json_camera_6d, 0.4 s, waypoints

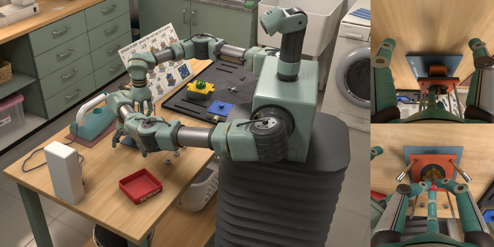R -181 -32 1706, 0 82 57, 82 -33 47, 7, tips 0 -10 146, 13 7 146, -9 5 146. L -210 75 1667, 12 65 75, -99 15 3, 142, tips 0 82 147, 71 -41 147, -74 -44 145. Base. Camera 1060, 0 -82 -57
{"right": {"position": [-0.181, -0.032, 1.706], "rotation": [-0.571, -0.465, 0.677, 0.821, -0.327, 0.468], "gripper": 0.007, "thumb": [0.000, -0.010, 0.146], "index": [0.013, 0.007, 0.146], "middle": [-0.009, 0.005, 0.146]}, "left": {"position": [-0.210, 0.075, 1.667], "rotation": [0.094, 0.747, -0.658, -0.988, 0.149, 0.028], "gripper": 0.142, "thumb": [0.000, 0.082, 0.147], "index": [0.071, -0.041, 0.147], "middle": [-0.074, -0.044, 0.145]}, "base": [0.000, 0.000, 0.000]}

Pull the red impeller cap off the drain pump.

{"right": {"position": [-0.181, -0.037, 1.704], "rotation": [-0.571, -0.464, 0.678, 0.821, -0.327, 0.468], "gripper": 0.012, "thumb": [0.000, 0.009, 0.134], "index": [-0.014, -0.008, 0.127], "middle": [0.015, -0.007, 0.128]}, "left": {"position": [-0.208, 0.080, 1.671], "rotation": [0.095, 0.725, -0.682, -0.990, 0.143, 0.014], "gripper": 0.136, "thumb": [0.000, 0.082, 0.147], "index": [0.071, -0.041, 0.147], "middle": [-0.064, -0.032, 0.150]}, "base": [0.000, 0.000, 0.000]}
